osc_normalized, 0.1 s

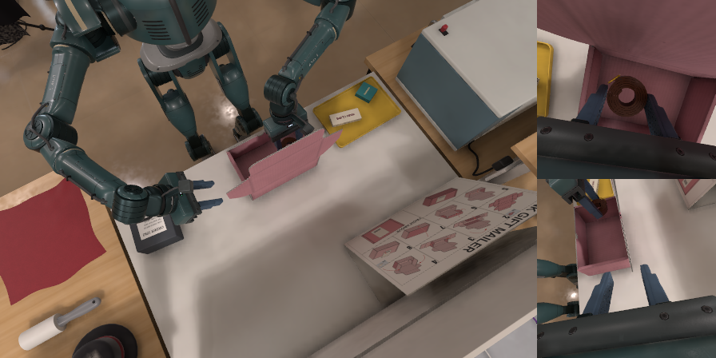R 585 -136 1083, 3 68 -73, 100 -2 3, 40. L 529 117 983, 27 0 -96, 1 -100 1, 54. Base. Camera 845 -88 1826, -29 11 -95, 48 87 -4

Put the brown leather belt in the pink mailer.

[0.000, 0.000, 0.000, 0.000, 0.000, 0.000, 0.26, 0.018, -0.163, -0.031, -0.005, 0.006, 0.000, 0.20, 0.000, 0.000, 0.000]
